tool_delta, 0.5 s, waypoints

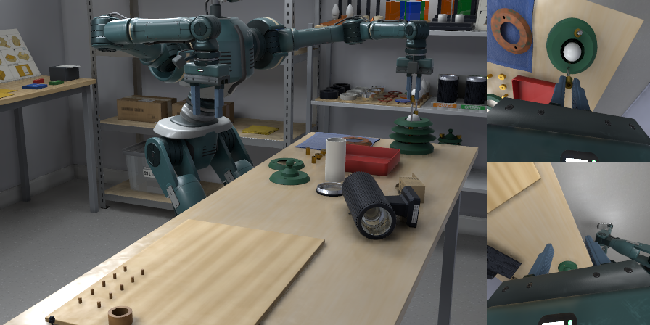R -94 322 1657, 0 100 0, -81 0 59, 61. L 548 367 2137, 0 100 0, 92 0 -40, 14. Base. Camera 1311, 0 27 96, 100 1 0

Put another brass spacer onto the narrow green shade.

R500500500 L500501511502500500486 B500500500
